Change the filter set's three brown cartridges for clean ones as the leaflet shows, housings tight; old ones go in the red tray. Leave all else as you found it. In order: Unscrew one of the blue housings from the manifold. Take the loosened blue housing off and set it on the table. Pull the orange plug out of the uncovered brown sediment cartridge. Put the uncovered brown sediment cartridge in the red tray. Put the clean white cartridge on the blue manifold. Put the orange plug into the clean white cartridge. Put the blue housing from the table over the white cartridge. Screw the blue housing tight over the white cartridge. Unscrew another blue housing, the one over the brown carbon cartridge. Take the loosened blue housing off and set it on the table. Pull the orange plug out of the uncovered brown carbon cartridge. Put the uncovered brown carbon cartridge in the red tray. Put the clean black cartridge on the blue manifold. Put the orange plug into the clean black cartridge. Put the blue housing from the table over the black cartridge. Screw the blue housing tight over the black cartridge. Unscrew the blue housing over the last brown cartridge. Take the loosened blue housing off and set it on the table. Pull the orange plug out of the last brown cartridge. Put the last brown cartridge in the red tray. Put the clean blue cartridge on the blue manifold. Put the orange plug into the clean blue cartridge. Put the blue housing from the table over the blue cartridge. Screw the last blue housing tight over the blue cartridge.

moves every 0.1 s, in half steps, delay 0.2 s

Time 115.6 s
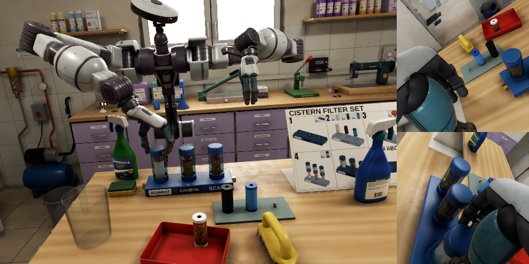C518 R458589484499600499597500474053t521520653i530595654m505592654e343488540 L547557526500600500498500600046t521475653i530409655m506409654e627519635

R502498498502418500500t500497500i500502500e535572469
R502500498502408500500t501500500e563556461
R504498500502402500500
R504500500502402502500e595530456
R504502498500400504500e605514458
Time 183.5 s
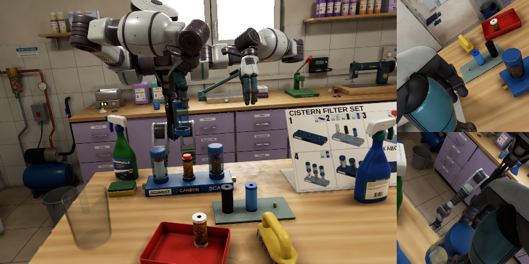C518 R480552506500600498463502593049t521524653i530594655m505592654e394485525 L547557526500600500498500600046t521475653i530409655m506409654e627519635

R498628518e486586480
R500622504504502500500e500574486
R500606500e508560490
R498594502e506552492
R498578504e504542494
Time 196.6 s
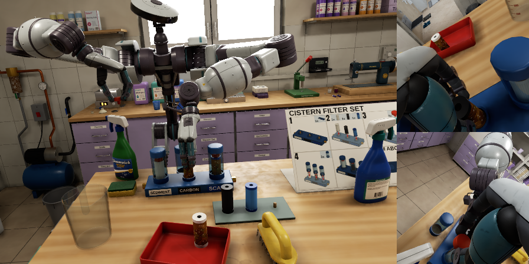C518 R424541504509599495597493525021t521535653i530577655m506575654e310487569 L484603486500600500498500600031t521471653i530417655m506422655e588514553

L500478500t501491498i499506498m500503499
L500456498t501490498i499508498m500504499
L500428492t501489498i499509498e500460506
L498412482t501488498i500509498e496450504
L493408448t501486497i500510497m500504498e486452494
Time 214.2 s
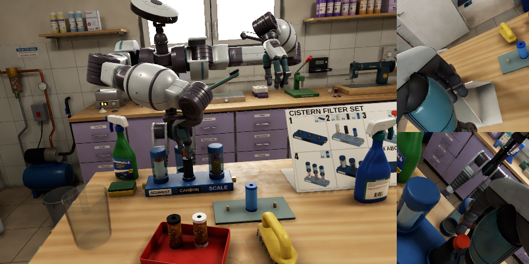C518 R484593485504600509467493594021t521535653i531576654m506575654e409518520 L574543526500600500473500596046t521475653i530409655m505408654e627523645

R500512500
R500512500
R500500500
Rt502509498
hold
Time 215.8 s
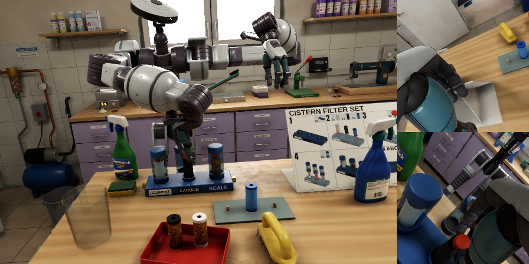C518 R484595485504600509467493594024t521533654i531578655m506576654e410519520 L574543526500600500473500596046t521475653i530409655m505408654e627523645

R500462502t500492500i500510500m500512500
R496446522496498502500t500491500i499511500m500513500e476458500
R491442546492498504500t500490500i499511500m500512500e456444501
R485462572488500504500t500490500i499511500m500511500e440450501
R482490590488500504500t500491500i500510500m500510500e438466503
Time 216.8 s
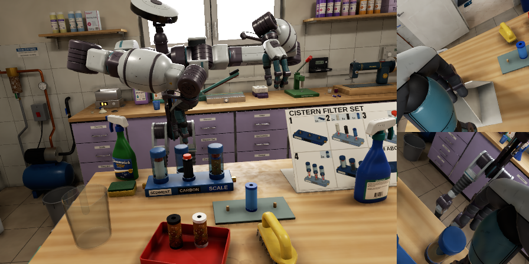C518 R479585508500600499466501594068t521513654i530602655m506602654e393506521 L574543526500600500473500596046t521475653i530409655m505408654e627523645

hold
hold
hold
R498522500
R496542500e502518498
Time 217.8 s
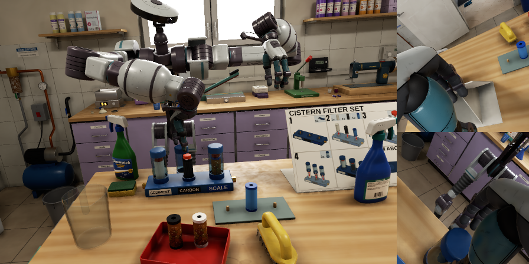C518 R477596512500600500467500594068t521513654i530602655m506602654e391511521 L574543526500600500473500596046t521475653i530409655m505408654e627523645

hold
hold
R500500500
Rt501502500i500498500m500499500
Rt501506500i500495500m500495500
hold
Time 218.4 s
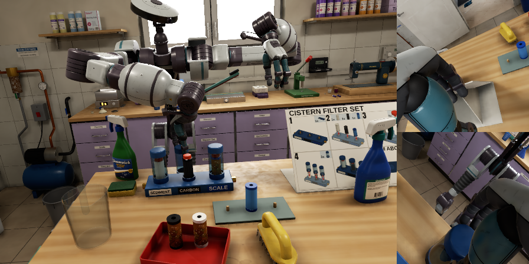C518 R477599513500600500467500594068t521514654i530602655m506602654e391513520 L574542526500600500473500596046t521475653i530409655m505408654e627523645

Ri500495500m500495500
Rt500504500i500495500m500495500
Ri500495500m500495500
Rt499504500i500495500m500495500
Rt500499500i500500499m500495501
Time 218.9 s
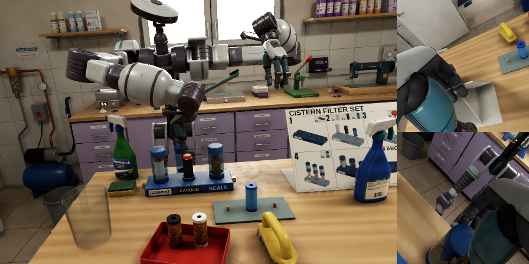C518 R477599512500600500467500594056t522520654i530595655m506596654e391513520 L574543526500600500473500596046t521475653i530409655m505408654e627523645

Rm500499500
Rt501510498i500494499m500499499
Rt501520497i500488499m500496499
Rt501526495i500484498m500493498
R500496500t501523495i499484497
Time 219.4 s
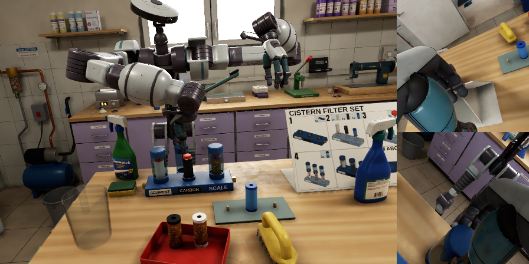C518 R477599513500600500466500594052t522520654i530593654m506592654e391513520 L574543526500600500473500596046t521475653i530409655m505408654e627523645

R500480500t502524495i499482496m501491497
R500456500i499482497m501491498
R502428498e496458504
R502408494500498500500e498446506
R506390480500496500500e508442506
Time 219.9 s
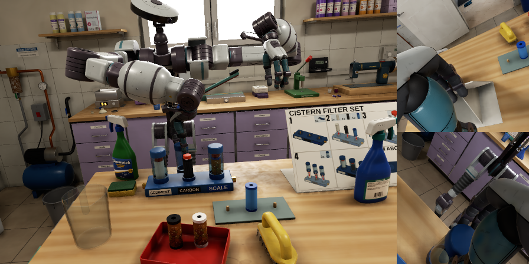C518 R477595512500600500467500594049t521523653i530592654m506591654e390511521 L574543526500600500473500596046t521475653i530409655m505408654e627523645

R509388464500494500500e518446506
R515400440500490500500e538454505
R521416422500486502500e556466505
R523436418500484502500e566478503
R523454424500486502500e566488503
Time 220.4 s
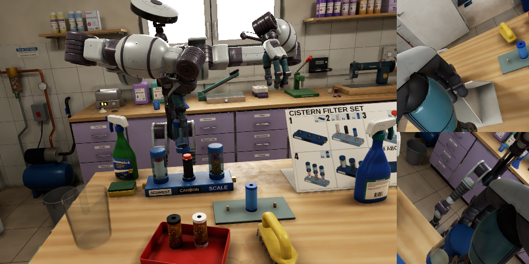C518 R479568505501600500462500593049t521523653i530592655m506591655e393497522 L574542526500600500473500596046t521475653i530409655m505408654e627523645

R519476434498488500500e558496503
R515498446496490500500e552494505
R507520468e536500501
R504528488e514506500
R500520498498498500500
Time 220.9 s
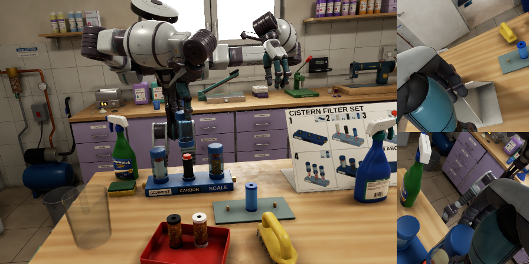C518 R484558485500600501451499587049t521523653i530592655m506591655e411495523 L574543526500600500473500596046t521475653i530409655m505408654e627523645

hold
hold
hold
hold
hold
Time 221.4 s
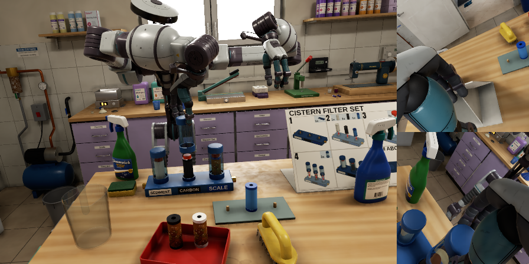C518 R484561485500600500450500587049t521523653i530592655m506591655e411495523 L574542526500600500473500596046t521475653i530409655m505408654e627523645

R498518500
R496538500
R496552500e498526494
R498554500e502524494
R500556500e504526496
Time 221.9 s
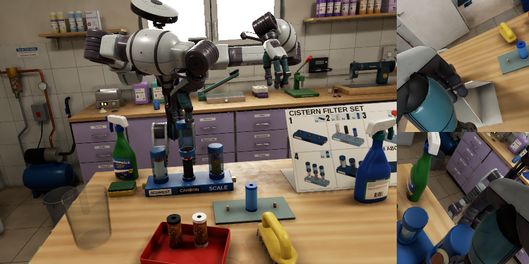C518 R484567485500600500450500587049t521523653i530592655m506591655e410498522 L574543526500600500473500596046t521475653i530409655m505408654e627523645

R502558500e504530496
R500554500e504528496
R500552502t504524495e502530496
R500540500e502522498
R500530500e502516498
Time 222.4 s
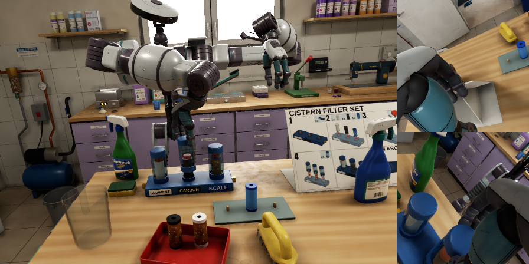C518 R484583485500600500450500587049t522522653i530592655m506591655e411507521 L574543526500600500473500596046t521475653i530409655m505408654e627523645

R500516500
hold
hold
hold
Rt501524496m500493498
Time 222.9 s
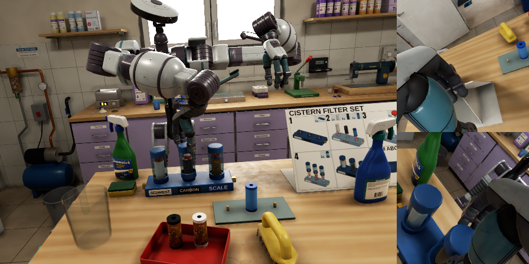C518 R484587485500600500450500587049t523522653i530592655m506591654e411509521 L574542526500600500473500596046t521475653i530409655m505408654e627523645

R500500502500504500500
R500502502500510500500
R498502502500524500500t502523496i499484497
R498502502500538500500
R498500502500556500500
R498498500500568500500
R498500502502574498500
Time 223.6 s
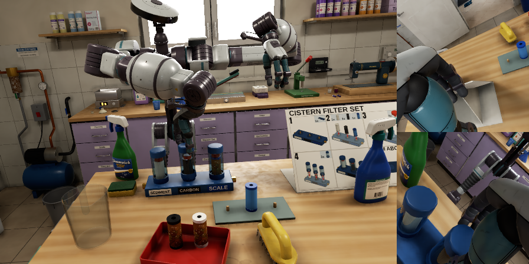C518 R484587485500600499470500595049t522522653i530592655m505591654e406511520 L574543526500600500473500596046t521475653i530409655m505408654e627523645

R500500502502578498500
R500502502500578498500
R498500502500576498500
R496502504500576498500
R496502504500578498500
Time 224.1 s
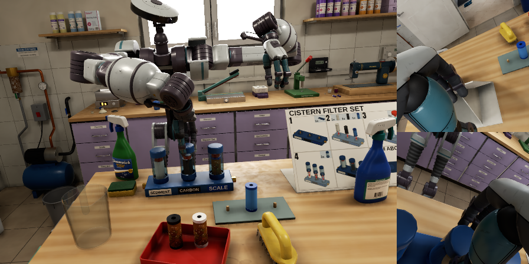C518 R484588485499600500531501595049t521521654i530591655m505590654e392515520 L574543526500600500473500596046t521475653i530409655m505408654e627523645

R498502504500578498500
R498502504500578498500
R496502504498578498500
R496502504498576498500
R496502504498576498500
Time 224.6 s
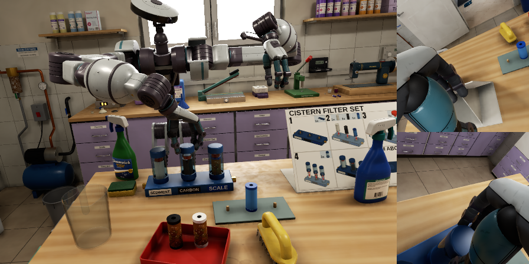C518 R484588485499600501585501552049t519521653i529591655m505590654e371514524 L574543526500600500473500596046t521475653i530409655m505408654e627523645

R498502506498578500500
R498502506498578500500
R496504504494570500500
R490506500480550506500
R482508502474536516500
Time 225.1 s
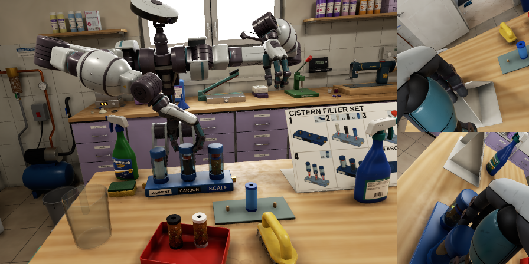C518 R485588485500600500597500478049t519522653i530591655m505591654e362490530 L574543526500600500473500596046t521475653i530409655m505408654e627523645

R482506502482546516500
R488502500496576506500t501519496i500483497
R494502500508604492500
R500500502512620480500t500518496i499481497m501489497
R502502502508608484500i499480496
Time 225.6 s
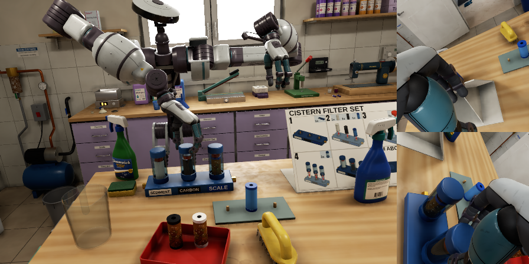C518 R484588485491599491579502439049t523525654i530595655m505594655e374471534 L575543527500600500473500596046t521475653i530409655m505408654e627523645

R504502504502590496500
R502502504498580504500
R502502504498576504500
R500502502500576504500
R500502502500576504500
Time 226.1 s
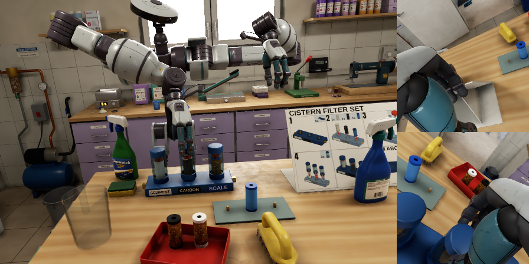C518 R485588485501600500500500400049t522524653i531594655m505592654e381481528 L574543526501600500473500596046t521475653i530409655m505408654e627523645

R502502504500578504500
R502502504500578504500
R502502502500576502500t501521496i499483497m501492498
R502502502500576502500
R500502502502576502500
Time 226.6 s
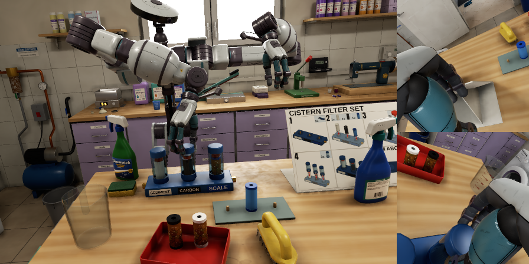C518 R485588485501600500435500424049t522523653i531593655m505592654e399487524 L574543526501600500473500596046t521475653i530409655m505408654e627523645

R502502502502576502500
R502502502500578502500
R500502502500578502500
R500504502502568502500
R500502500502540502500
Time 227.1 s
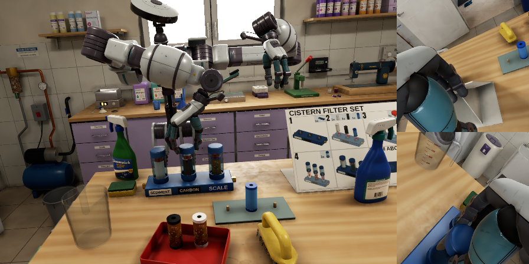C518 R485588485501600499401501484049t521523653i531592655m506592654e410498522 L574543526501600500473500596046t521475653i530409655m505408654e627523645

hold
hold
R502502502t502519496i499486497m500493498e526446514
R502504504500498500500t501509499i499493499m500497499e524450512
R502502504500496500500t499500500i500501500m500501500e508488502
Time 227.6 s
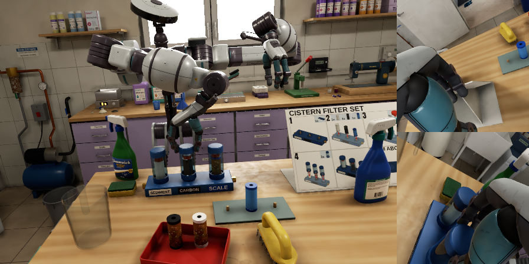C518 R484589485500600500401500516049t521523653i531592655m506592654e415499523 L574543526500600500473500596046t521475653i530409655m505408654e627523645

R502502504502494500500t499499500e490520494
R502502504502484500500m500501500e486520494
R500502502500468500500t499499500i499500500m500501500
R500502502500436500500t499498500i500501500m500502500
R502498502500408500500t499495500i500505500m500506500
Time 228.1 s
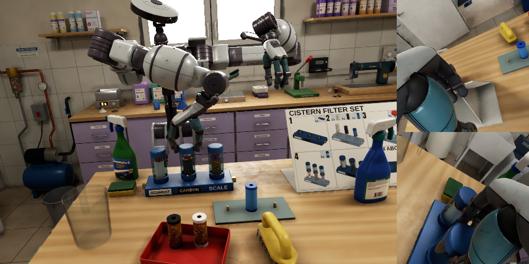C518 R485589485500600500400500510053t521521653i531595655m506593654e415499523 L574543526500600500473500596046t521475653i530409655m505408654e627523645

R500498504500396500500t500495500i500505500
R498498502500392498500t500497500i499504500
R496500500500392498500t501500500i499500500
R496500500500392496500e402472510
R498500502500392496500
